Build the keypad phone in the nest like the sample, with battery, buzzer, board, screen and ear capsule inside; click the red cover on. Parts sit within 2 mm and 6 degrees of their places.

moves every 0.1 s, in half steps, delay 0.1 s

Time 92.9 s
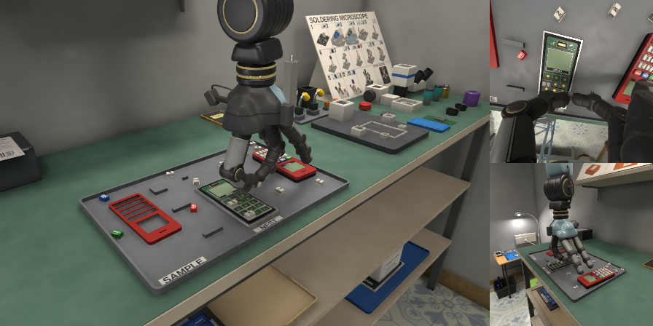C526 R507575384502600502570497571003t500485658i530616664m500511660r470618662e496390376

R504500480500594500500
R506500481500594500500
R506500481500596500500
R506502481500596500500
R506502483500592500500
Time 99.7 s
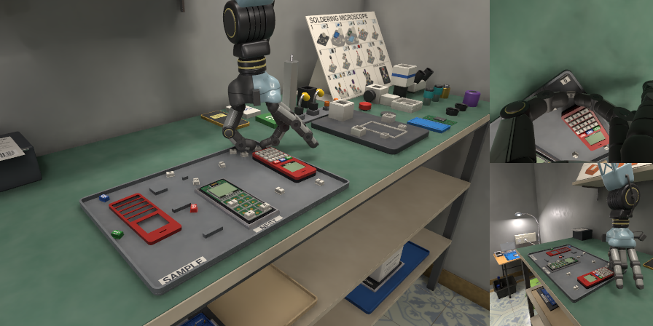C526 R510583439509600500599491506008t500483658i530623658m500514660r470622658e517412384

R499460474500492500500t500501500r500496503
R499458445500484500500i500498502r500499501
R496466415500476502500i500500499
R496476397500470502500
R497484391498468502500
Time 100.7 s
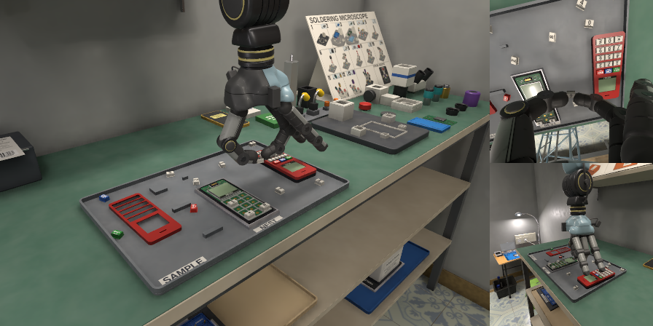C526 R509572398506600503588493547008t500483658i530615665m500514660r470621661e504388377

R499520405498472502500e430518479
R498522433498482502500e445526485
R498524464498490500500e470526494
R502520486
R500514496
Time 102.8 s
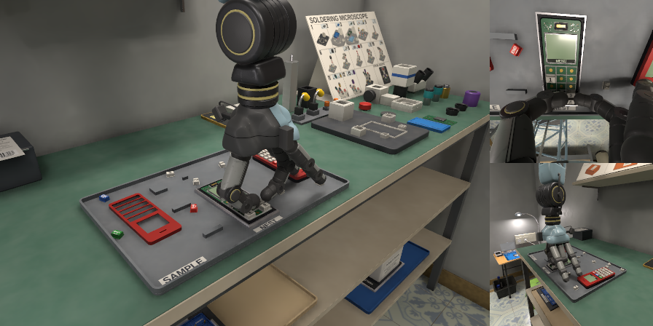C526 R508580377504600503576495565008t500482658i530616664m500514660r470621661e488397374

Rt500498500i500506495m500503500r500503497
Ri500506495
Rr500503497
Ri500505496r500505496
R500498498t500503500i500505496m500498500r500505496
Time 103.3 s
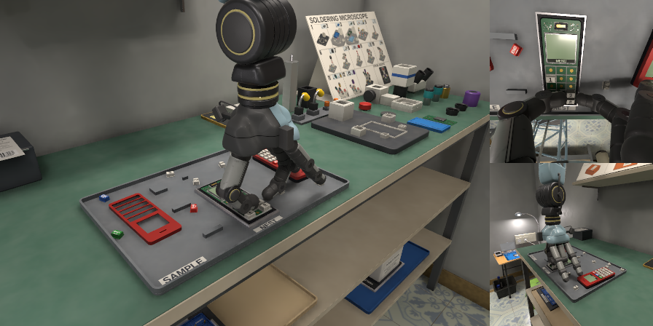C526 R508580377504600503576495565014t500480658i530620661m500517660r470620661e488397374

R500492498t500502499i500503497m500498499r500503497
R498484502t500502500i500502498m500498500r500501499
R491478507500504500500i500501499m500498499
R482476514500510500500i500501499r500501499
R458478531498520502500i500503497m500499500r500503497
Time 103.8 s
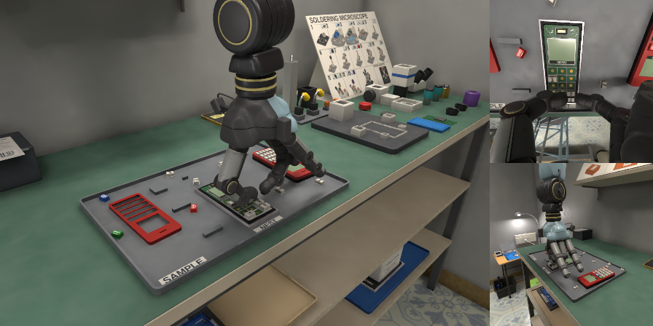C526 R507577378504600503577495563010t500482658i530622660m500515660r470622659e488394373

R435484551498532504500i500504496
R422492563498540504500r500504496
R415498566498542504500
R418506563498540504500r500505496
R427516556500536504500i500503497
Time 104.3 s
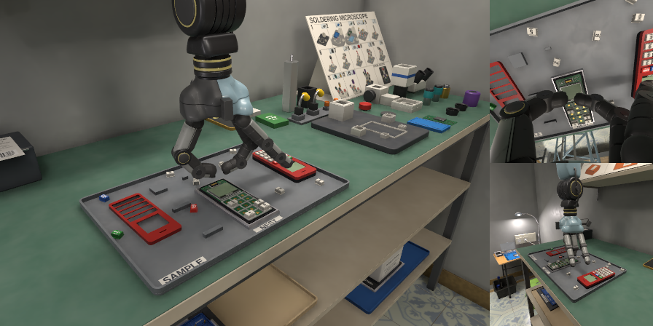C526 R488574393502600500594498535009t500482658i530621660m500515660r470621660e493390374

R447526538500524504500r500503497
R471528523502514502500
R491520509502506502500
R498510502i500503497
hold
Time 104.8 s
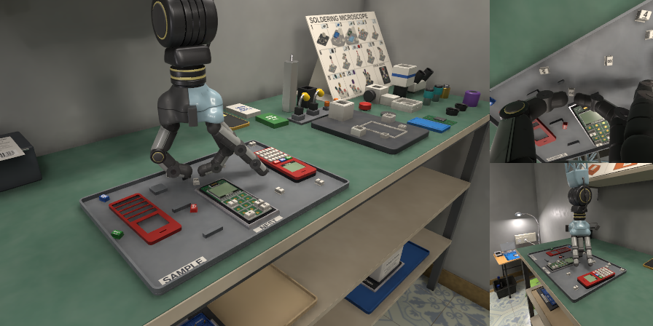C526 R478580400501600499598500518009t500482658i530620661m500515660r470625657e491398375

hold
Ri500503497
hold
R500500500i500503497
Ri500507494
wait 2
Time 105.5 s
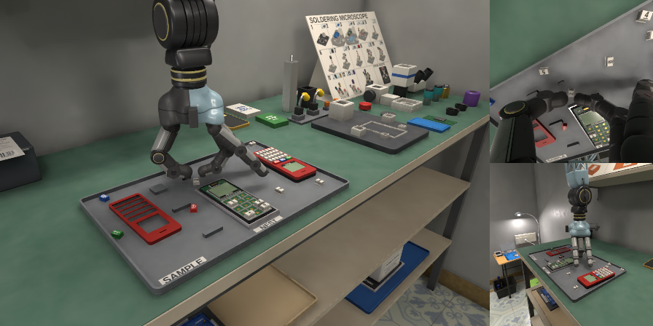C526 R478580400500600500598500519009t500482658i530620661m500515660r470625657e492399376

R500506500i500503497
R500512500t500502500m500498500
R500512500t500505500m500495500
R500508500
R500504500t500505500m500495500
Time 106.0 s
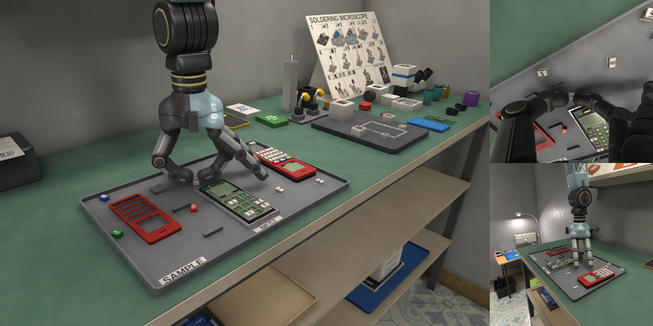C526 R478582400500600500598500519004t500485658i530624657m500512660r470625657e491401376

Rt500500499m500499499
Ri500498502m500498499r500497502
Ri500496504m500498498r500496504
Ri500495504r500495504
R500494500t500501499i500497503r500496504
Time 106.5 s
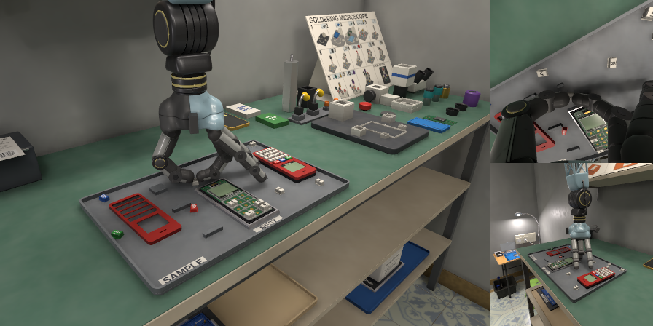C526 R478583400500600500598500519003t500485658i530623659m500511660r470623659e491401376

R500470500e508472499
R502444498500502500500i500498501m500499500r500498501e513446495
R507426495500510500500i500499500r500501499
R512424485500520500500
R528434471500542500500i500500501r500499500
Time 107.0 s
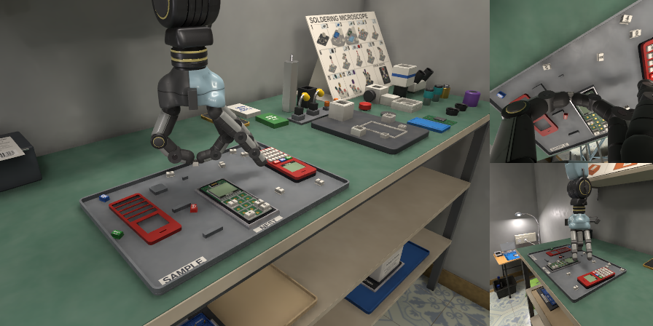C526 R479570399500600500599500514003t500485658i530618662m500511660r470619662e493391375

R548450455498564500500m500498499
R559472447498578500500
R561492443498584500500
R559514445500582500500i500501499r500501500
R554530450500572500500t500501500
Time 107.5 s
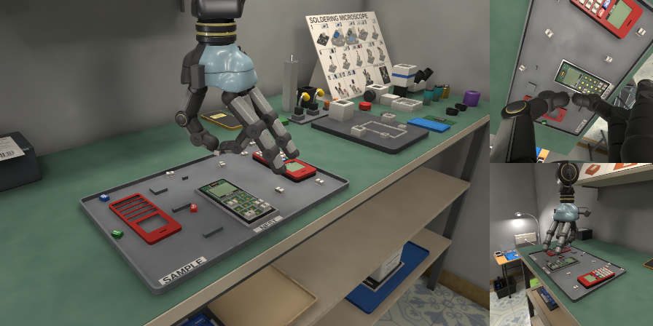C526 R492562386500600500587500450003t500485658i530618663m500511660r470617663e496377372

R539542464498550500500i500501499
R521550480498528500500i500499501
R507554491500512500500
R500554498
R500542500i500501499
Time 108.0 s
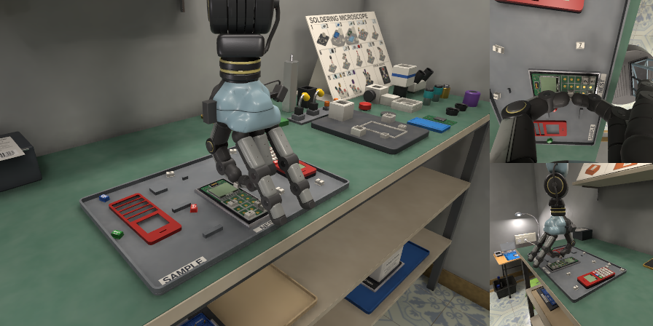C526 R500574380500600500565500424003t500485658i530618663m500511660r470618662e502388377

R500528500
R500512500
Ri500499500
hold
hold
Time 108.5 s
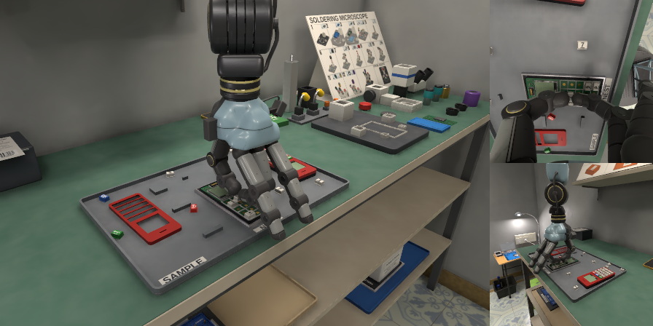C526 R500579380500600500565500424003t500485658i530618662m500511660r470618663e502394378

hold
R502504498
R504506498
R504506500500498500500
R502504500m500499499
hold
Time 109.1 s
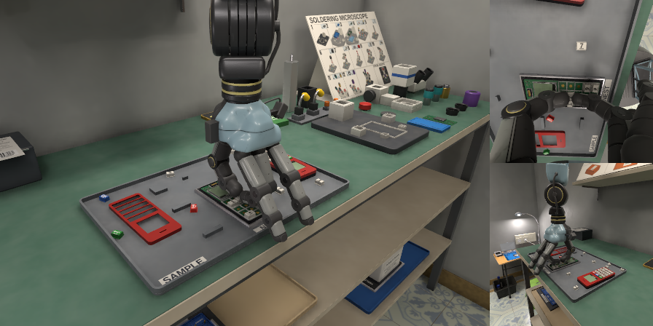C526 R500580380500600500565500424003t500485658i530618662m500511660r470618663e503395379

Rt500499500m500501500
hold
Rt500498500m500502500
Rt500498500i500503498m500504500r500503498
Rt500499500i500505496m500503500r500504496
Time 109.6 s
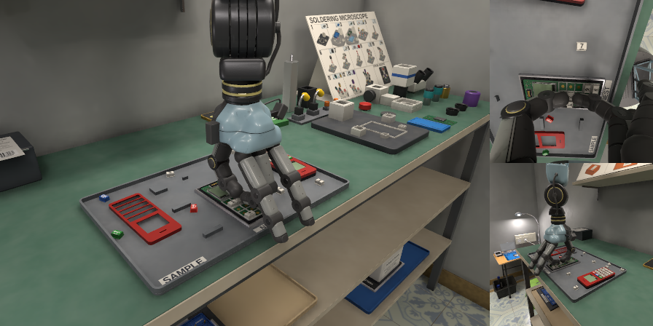C526 R500581380500600500566500425004t500484658i530618662m500512660r470618663e503396379

Ri500505496r500505496
Ri500504497
Ri500503498r500503497
Rt500499500m500502500r500501499
R500492500t500497500m500503500
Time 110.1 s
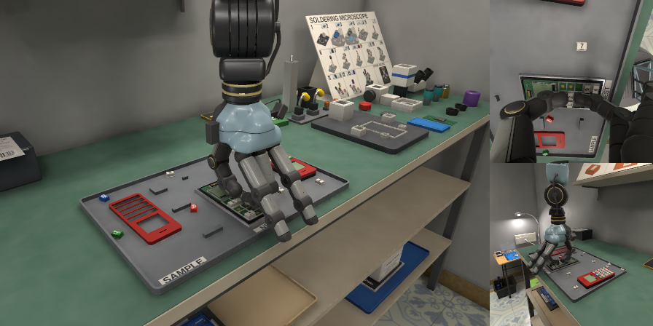C526 R500581380500600500566500425008t500483658i530624657m500514660r470624658e503396379

R500482500r500504496
R506478503t500498500r500504496
R517480510
R537484525500498500500
R556490537500496500500r500504496
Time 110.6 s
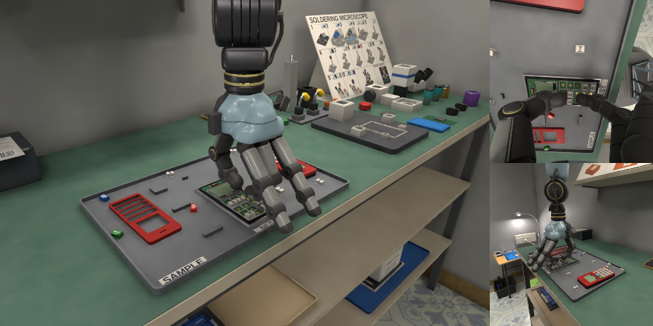C526 R502577381500600500566500425014t500480658i530625657m500517660r470622659e505392378

R565500542500494500500
R562508540
R543518527498496500500r500503497
R524524515
R509520507
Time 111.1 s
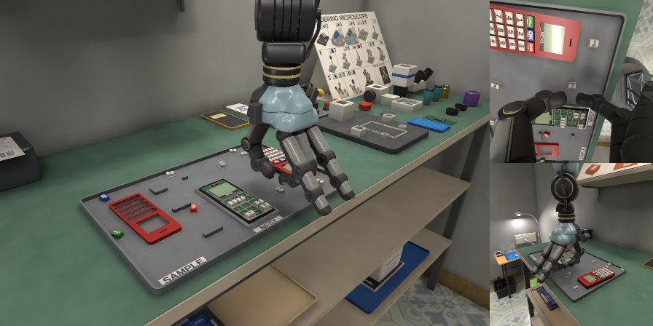C526 R517577390500600499569500427014t500480658i530625657m500517660r470622659e518393381

R502510500r500503497
hold
hold
R500500500
Rr500503497
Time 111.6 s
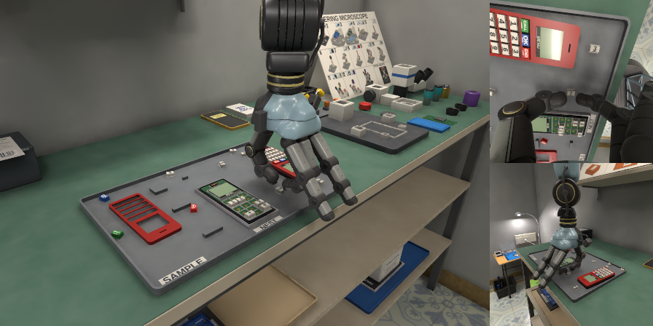C526 R518580391500600499569499428014t500480658i530625657m500517660r470621661e519396382

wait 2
R500506500r500503497
R500512500502502500500t500502500m500498500r500505495
R500512500t500505500m500495500
R500508500500500500500t500501499i500499501m500498499r500505496
Rt500501500i500500499m500499500r500506495
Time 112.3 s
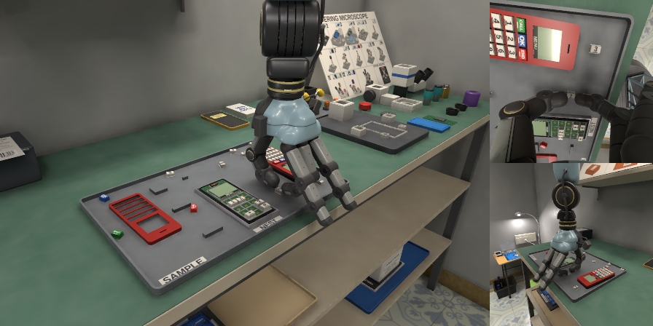C526 R518582391500600500568500427009t500483658i530625657m500515660r470619662e519397383

Rt500499500
R500500500t500501500i500499500m500498500r500502498
Ri500501499r500499501
Rt500503500i500505496m500498500r500501499
Rt500501499i500505496r500499500
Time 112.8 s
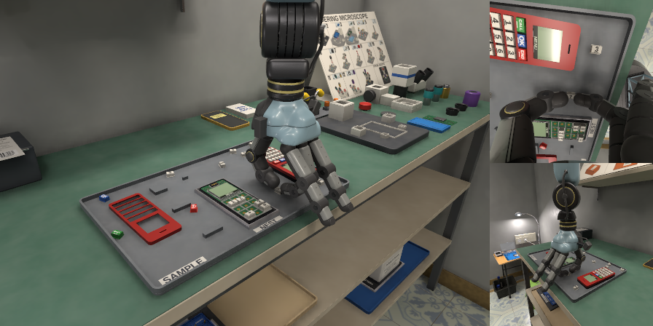C526 R518583391500600500569500427008t500483658i530619662m500514660r470623658e519398383

R500494500i500503497m500499499
R498488498t500500499r500499501
R497480496500492500500i500499501r500502499
R491472491500478500500i500497503
R482472480498452498500i500496503r500501499
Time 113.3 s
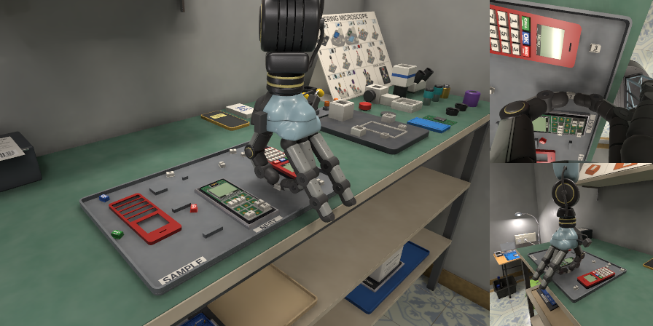C526 R517580390500600500572500430008t500483658i530622659m500514660r470620661e519396382

R472476466498428498500t500501500i500499501r500499501
R464484461498412496500r500497502
R465490457498406496500i500499500r500498501
R463498455499406496500i500500499r500500499e410498475
R463504457500408496500i500500499r500499500
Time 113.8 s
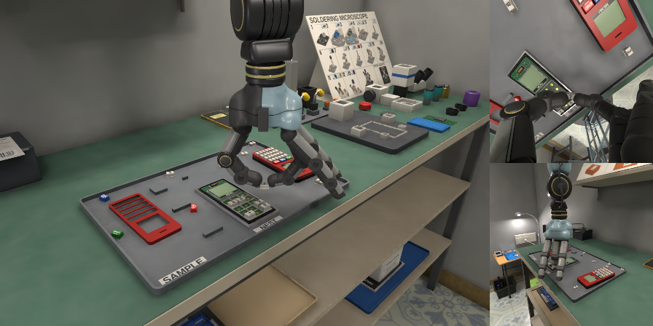C526 R509575381503600500600497497008t500483658i530619662m500514660r470618662e506390378

R461508455500404496500i500499501r500499501
R465508459500414498500
R479510471500444498500i500498502
R490512487500470498500
R495512495500488500500
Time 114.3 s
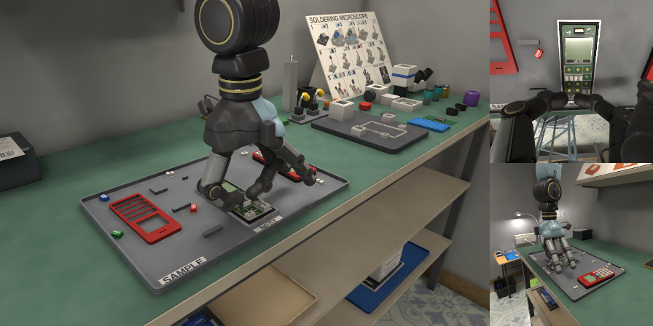C526 R502577372504600503578495563008t500483658i530618663m500514660r470618663e482393370

R498510498
R502508500
R500506500
hold
hold
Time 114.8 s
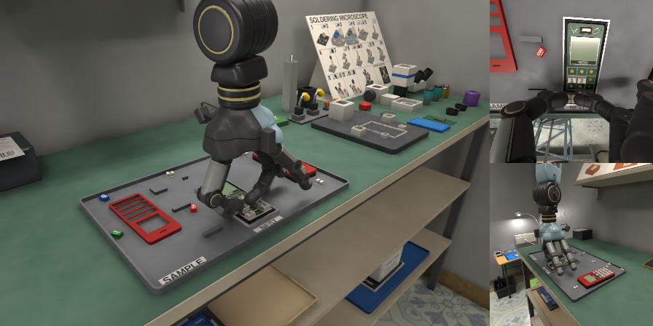C526 R501579371504600503576495565008t500483658i530617663m500514660r470617663e480396370

hold
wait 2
R500502500
R502504502
R502506502
R500504500m500499500
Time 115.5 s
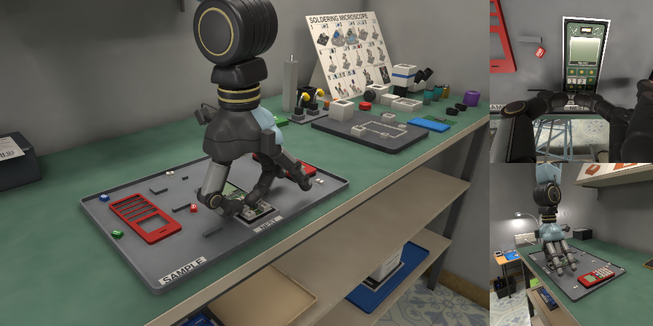C526 R501580372504600503576495565008t500483658i530617663m500514660r470617663e480396370

hold
Rt500499500m500501500
hold
Rt500498500m500502500
Rt500498500i500503498m500503500r500503498
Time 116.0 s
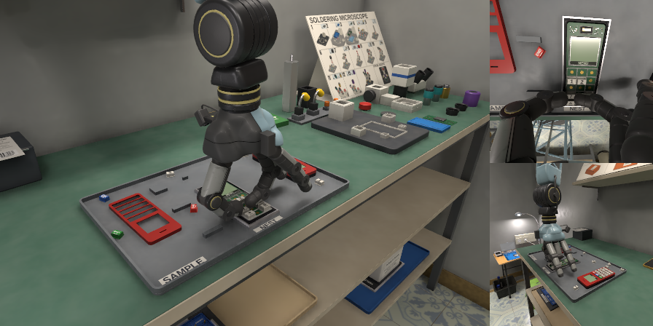C526 R501580372504600503576495565010t500482658i530618663m500515660r470618663e480397370

Ri500505496r500505496
Ri500505496r500505496
Ri500504497r500504496
hold
R500498500t500502500i500501498m500498500r500502498
R500492500t500501500i500500499m500499500r500500501
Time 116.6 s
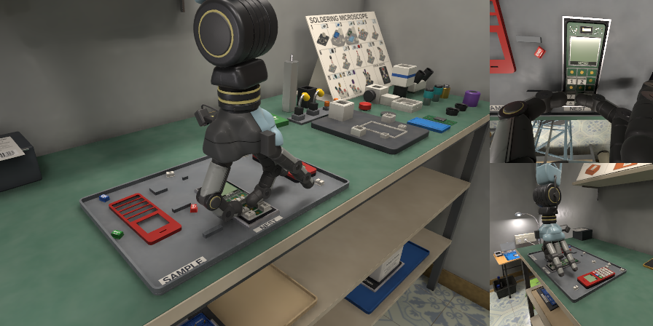C526 R501580372504600503576495565013t500481658i530623659m500517660r470623658e480397370

R502484500i500500499r500497503
R507478505i500504496r500500501
R519476512t500501500i500504496m500499500r500499501
R541478529i500504497r500501499
R561482546498500502500i500506495r500502498
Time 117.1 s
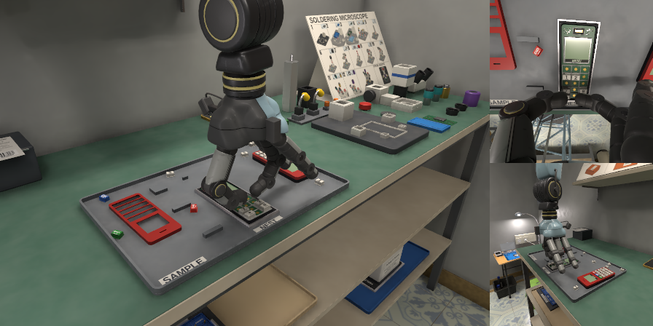C526 R504575374504600503576495565011t500482658i530618662m500516660r470623659e483392371

R574488555498500504500r500502498
R580492558498502504500
R576498556
R574502555498502502500i500501499
R572510553
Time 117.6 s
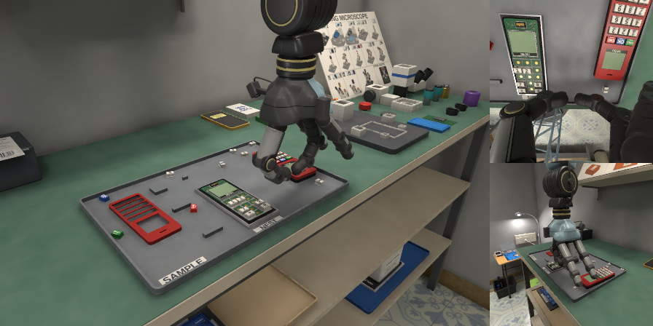C526 R524573388502600501576498565010t500482658i530624657m500515660r470625657e513388380

R572518553500502504500
R555524541
R533528524500500502500i500502498e564532506
R511524509e530524504
R502512502
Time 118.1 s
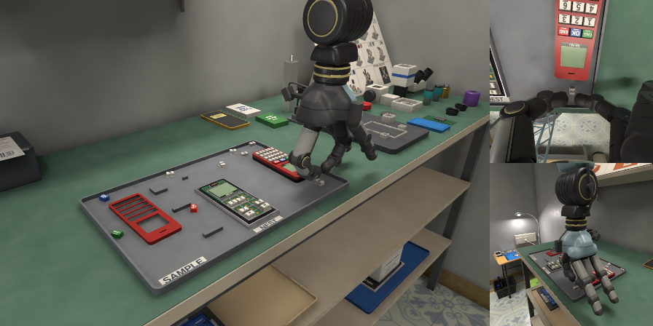C526 R538579399500600500577500564010t500482658i530623658m500515660r470625657e542395383

R500504498
hold
R500500500
hold
hold
R500506500
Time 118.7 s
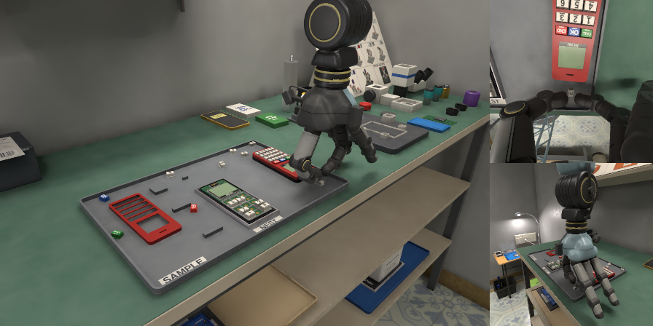C526 R538580399500600500577500564010t500482658i530623659m500515660r470625657e543396383

R500512500500502500500t500502500i500502498m500499500
R500512502t500505500m500495500
R500508502
Rt500505500m500495500
Rt500501500m500499500
